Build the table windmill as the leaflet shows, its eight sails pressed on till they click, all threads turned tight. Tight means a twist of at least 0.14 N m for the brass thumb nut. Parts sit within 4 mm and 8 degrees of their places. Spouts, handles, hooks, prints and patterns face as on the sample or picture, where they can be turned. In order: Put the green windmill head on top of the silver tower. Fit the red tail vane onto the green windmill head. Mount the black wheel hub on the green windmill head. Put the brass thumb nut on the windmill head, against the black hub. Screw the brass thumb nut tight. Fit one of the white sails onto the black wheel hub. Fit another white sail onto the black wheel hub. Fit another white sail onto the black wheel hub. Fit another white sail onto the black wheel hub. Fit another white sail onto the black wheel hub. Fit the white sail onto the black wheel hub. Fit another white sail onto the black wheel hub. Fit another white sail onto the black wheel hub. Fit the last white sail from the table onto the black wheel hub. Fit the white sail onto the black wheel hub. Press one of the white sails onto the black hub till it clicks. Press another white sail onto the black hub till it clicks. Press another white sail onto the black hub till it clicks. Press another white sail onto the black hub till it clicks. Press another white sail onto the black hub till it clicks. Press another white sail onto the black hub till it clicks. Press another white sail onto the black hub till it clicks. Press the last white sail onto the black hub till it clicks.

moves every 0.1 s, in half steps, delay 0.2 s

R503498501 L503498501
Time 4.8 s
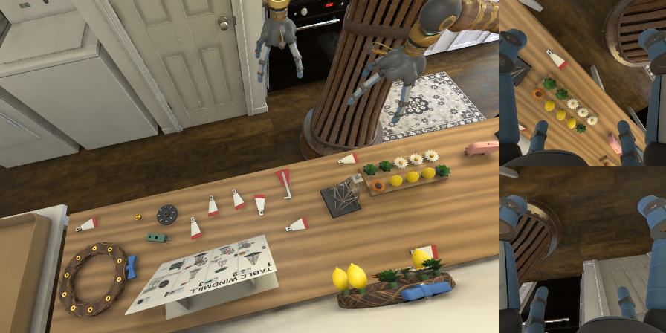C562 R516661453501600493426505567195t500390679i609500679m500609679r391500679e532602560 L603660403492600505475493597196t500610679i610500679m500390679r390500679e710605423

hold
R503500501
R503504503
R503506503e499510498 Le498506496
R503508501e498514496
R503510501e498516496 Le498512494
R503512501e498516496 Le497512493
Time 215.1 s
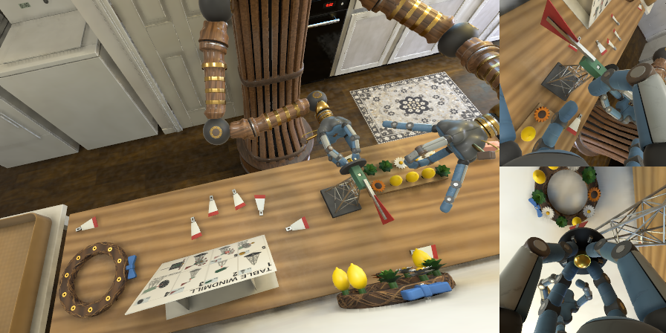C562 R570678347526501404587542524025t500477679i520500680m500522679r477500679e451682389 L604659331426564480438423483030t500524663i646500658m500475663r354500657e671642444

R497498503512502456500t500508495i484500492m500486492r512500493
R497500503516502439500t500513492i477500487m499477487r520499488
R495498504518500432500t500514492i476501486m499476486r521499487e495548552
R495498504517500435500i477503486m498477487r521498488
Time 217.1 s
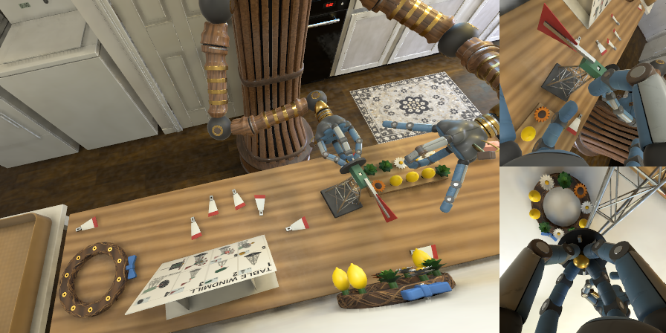C562 R570678347526501404593475525019t500480679i517498679m501519678r478502679e450697405 L604659331426564480438423483030t500524663i646500658m500475663r354500657e671642444

Rt500498499i502501499m500502499r498499499
Rt500496499i504501499m499504499r496499499
Ri504500500m499505500r495499500
Ri504500500
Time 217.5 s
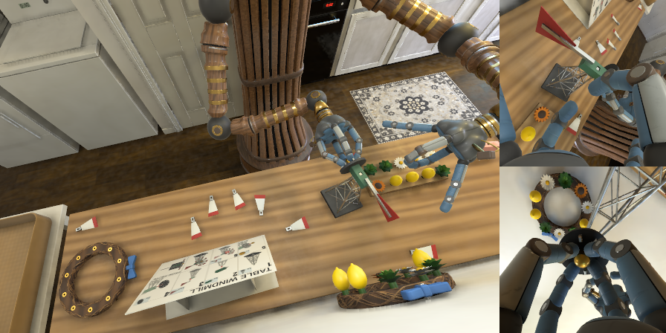C562 R570678348526501403593474525023t500478679i520497679m503521678r477503679e450697405 L604659331426564480438423483030t500524663i646500658m500475663r354500657e671642444

Rt500499501i504500501m499504502r496500501
Rm499504501
Rr496500501
Rm499504502
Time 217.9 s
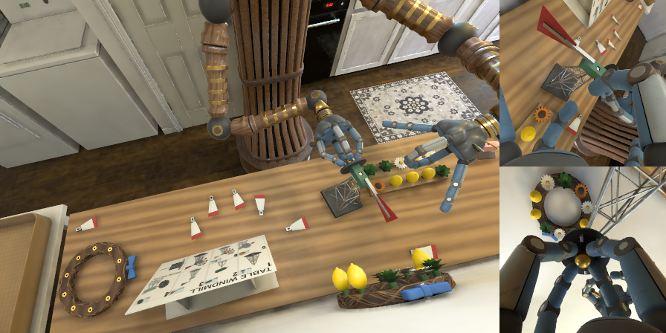C562 R570678348526501403593474525028t500476678i523498678m502524677r474502678e450697406 L604659331426564480438423483030t500524663i646500658m500475663r354500657e671642444

Rt500498501
hold
hold
R497498508 L496498512
R491498521t500497501 L493498526
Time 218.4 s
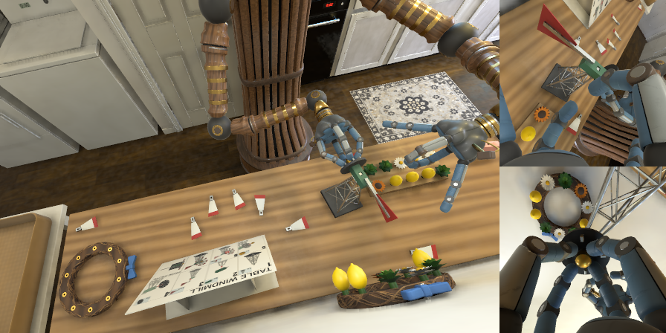C562 R570678348526501403593474525028t500476678i523498678m501524678r473502678e450697406 L604659331426564480438423483030t500524663i646500658m500475663r354500657e671642444

R482498540t500499500i500500501m500502501e488504507 L487498548
R467496552i501501500m500499500r502499500e476506510 L483496570
R440496539500500500500r503499500e448500510 L482496578
R416498517m499499500r503498500e419488507 L482498574
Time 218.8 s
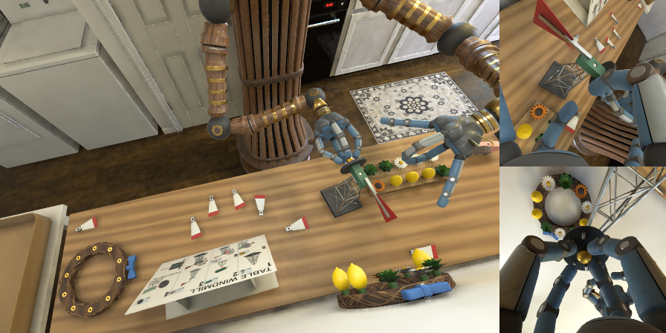C562 R569678352526501403593474525033t500474679i525498679m501527679r470502679e449698407 L603659336426564480438424482030t500524663i646500658m500475663r354500657e673644449

R401498495i501501501e402474503 L483498554
R400498482i501501501e397466501 L488500533
R410500480i501501500 L495500515
R427500484
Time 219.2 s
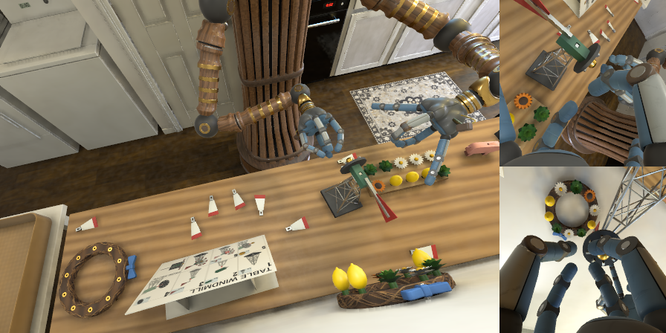C562 R553677357527501404593474525032t500474678i526499679m501526679r473501679e433695408 L600659351426564479438424483030t500524663i646500658m500475663r354500657e677648460

R449498491
R468498496 L499496503
R484498498
R494498500
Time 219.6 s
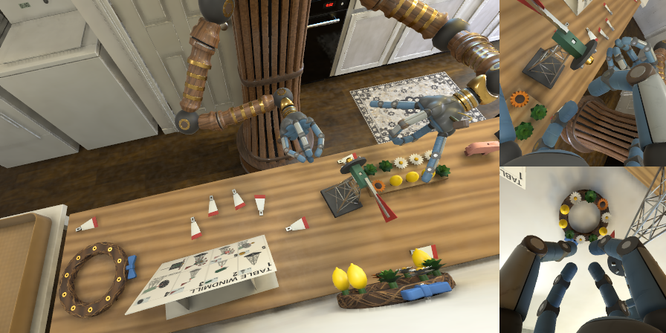C562 R537678353527501404593474525032t500474678i526500679m500526679r473500679e416689409 L599659353426564480438423483030t500524663i646500658m500475663r354500657e677649462

hold
hold
B503499500
B511494500
B522489501
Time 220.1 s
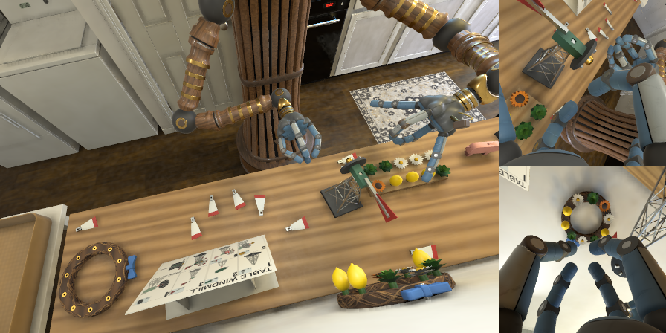C562 R535677353526501403593474525032t500474678i527500679m500526679r473500679e414688410 L600659353426564480438423483030t500524663i646500658m500475663r354500657e677649462

B532484501
B539481501
B541480501
B537481501
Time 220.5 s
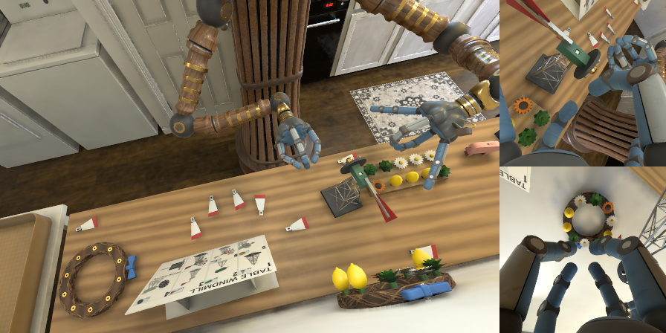C562 R533677344526501403593474525032t500474678i527500679m500526679r473500679e412688401 L598659344426564480438423483030t500524663i646500658m500475663r354500657e675649452

B530485501
B520490501
B508496501
hold
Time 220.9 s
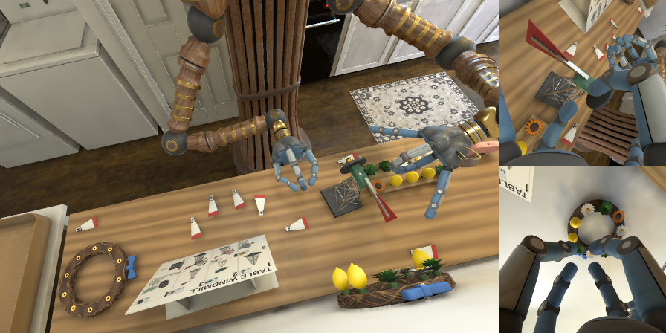C562 R529678325527502404593474525032t500474678i527500679m500526679r473500679e407688383 L593660326426565480438424482030t500524663i646500658m500475663r354500657e670649436

hold
hold
hold
hold
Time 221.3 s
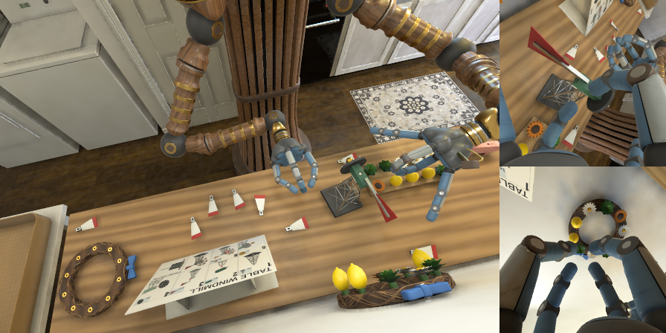C562 R529677325527501404593474526032t500474678i527500679m500526679r473500679e407688380 L593659325426564480438423482030t500524663i646500658m500475663r354500657e670649434

hold
R497498503
hold
hold
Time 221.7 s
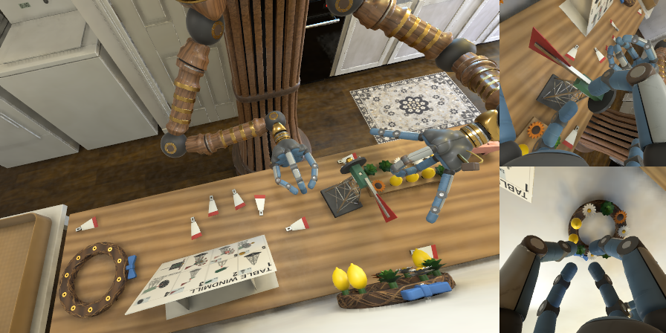C562 R529678324527501404593474525032t500474678i527500679m500526679r473500679e407688380 L593659324426564480438423482030t500524663i646500658m500475663r354500657e670649434

L507504506497502499500t500498500m500502500
L517510510497504497500t500498499m500504498
L526516515491508495500t500489493i495500504m500517489r503500503
L528518517484514492500t500499500i501500500m500501500r501500500
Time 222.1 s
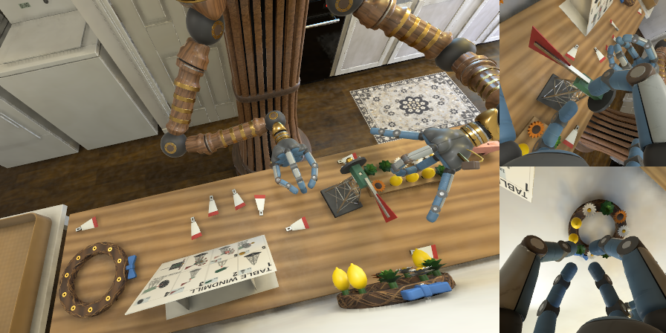C562 R529678324527501404593474525032t500474678i527500679m500526679r473500679e407688380 L594660325426564480438424483029t500524663i646500658m500475663r354500657e670649434

L528516515478520487500t500492495i497500503m500511493r502500502
L527514513475522486500t500503504i503500498m500494506r498500498
L522512513475524486500t500497499i498500502m500505498r502500502
L520510511474524485500t500505504i502500498m500493505r499500499e503498507
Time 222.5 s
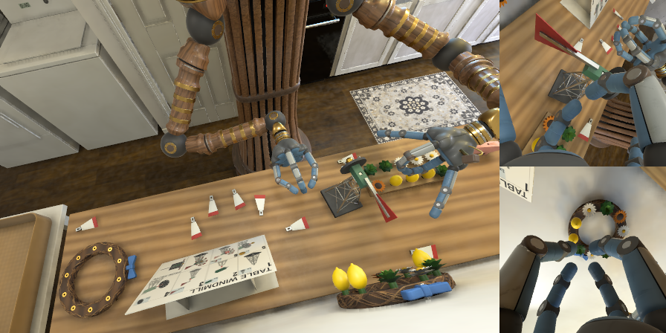C562 R529678324527501404593474525032t500474678i527500679m500526679r473500679e407688380 L600664328428567480432426498015t500518660i644500659m500484658r356500659e670652438

L517508510474524485500m500495503r497500497
L516506508477524486500
L516506508477524486500t500501501
L516508508477524486500
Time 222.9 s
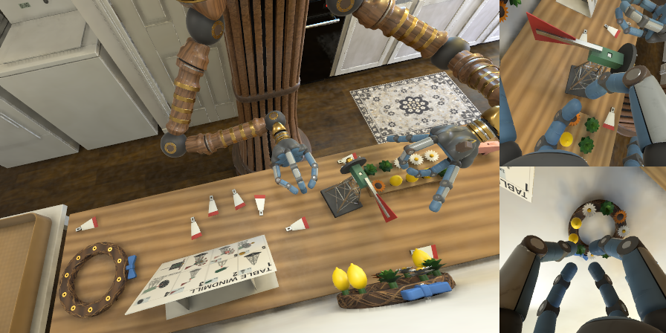C562 R529678324527501404593474525032t500474678i527500679m500526679r473500679e407688380 L606666330432570479427436525019t500520662i645500658m500482661r357500660e671653441

L516508508477526486500
L518506508476526484500
L518504508478526483500
L518504508479526485500e505492502
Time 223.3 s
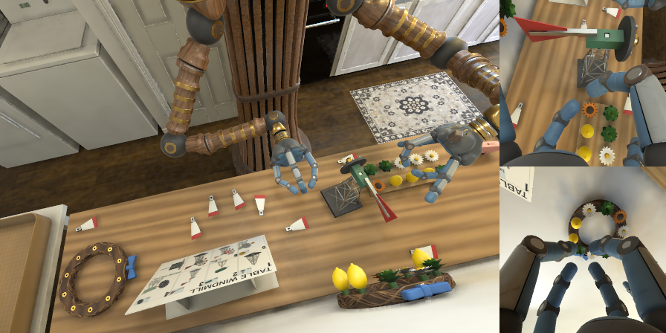C562 R529678324527501404593474525032t500474678i527500679m500526679r473500679e407688380 L610669331435573479428451550022t500521663i646500657m500479662r356500660e671654443

L518506508480526487500
L518506508479526485500
L517504506479526485500
L517504506479528485500
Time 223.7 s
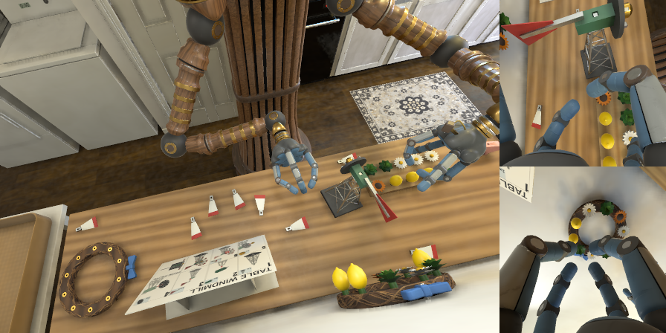C562 R529678324527501404593474525032t500474678i527500679m500526679r473500679e407688380 L615670333439577479436469570022t500521663i646500657m500479662r356500660e671654444

L518504508481528484500
L519504505481526484500
L519502505481528486500e503492503
L519502505481528486500e505488502
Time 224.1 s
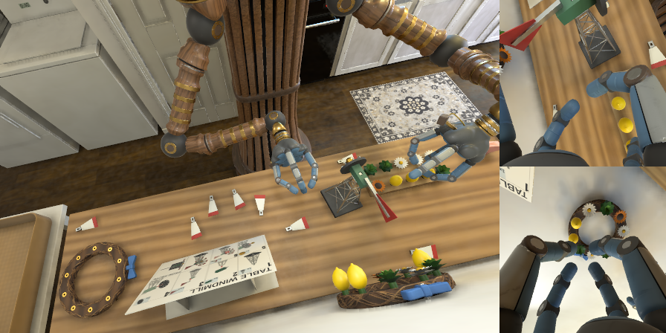C562 R529678324527501404593474525032t500474678i527500679m500526679r473500679e407688380 L619672334444580478450488586022t500521663i646500657m500479662r356500660e672654446

L519502505481528484500
L519502505482528483500
L519500505483530485500
L519500503483530485500
